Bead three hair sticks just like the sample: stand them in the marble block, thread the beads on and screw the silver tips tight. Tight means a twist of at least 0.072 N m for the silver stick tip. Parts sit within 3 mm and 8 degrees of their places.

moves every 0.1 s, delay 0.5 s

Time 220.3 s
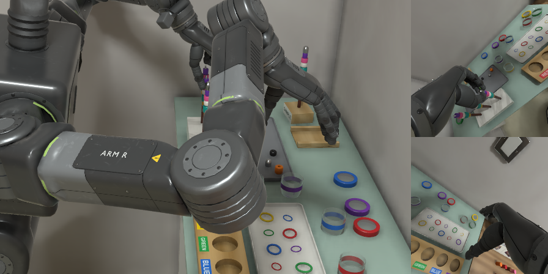C529 R541636498500600500600500508096t515488623i521606624m504606625r487607622l472604602e509612421 L507659592499600501403499526005t516464624i524444625m506444625r490458556l478458551e428627651

L500498499500546500500
L500498499500534500500t499493498i499504499m500503499
L499499499500520500500t500498500i500501500m500501500
L499499499500506500500t500501500i500499500m500499500
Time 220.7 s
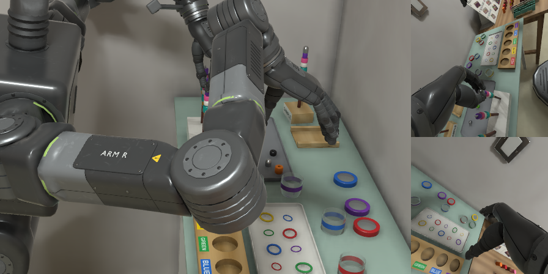C529 R541636498500600500600500508096t515488623i521606624m504606625r487607622l472604602e509612421 L508659592500600500445500583005t516464624i524444625m506444625r490457555l478458551e432624651

L499499499500490500500t500501500i500499500m500499500
L498499500500476500500t500502500i500498500m500498500
L498499500500461500500t500502500i500497500m500497500
L498499499501450500500t500505500i500494500m500494500r500501502l500501501
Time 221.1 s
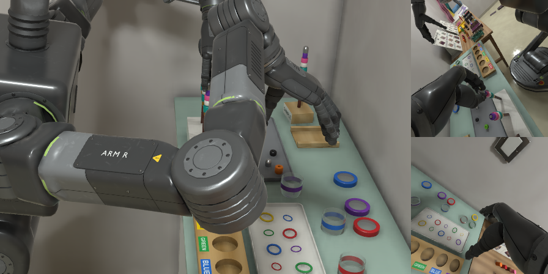C529 R541636498500600500600500508096t515488623i521606624m504606625r487607622l472604602e509612420 L508659592500600500499500600005t516464624i524444626m506444626r490457555l478458551e443617649

L498499498501446500500t499504500r500502504l500502504
L499498498500445500500t499502500r500504505l501503504
L499498498500446500500r500502506l501501505
L499499498500447499500r500501503
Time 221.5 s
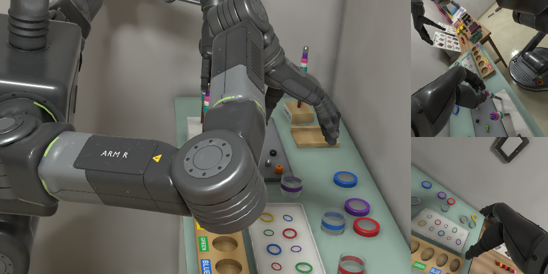C529 R541636498500600500600500508096t515488623i521606624m504606625r487607622l472604602e509612421 L508659593500600500481500598010t516466625i524442626m506442626r490457555l478458551e436621651

L499499498500448499500r500500502l500500503
L500499498500448500500r500500502e521478498
L501498498500448501500l500500502e535463495
L501498498500446501500r500500502
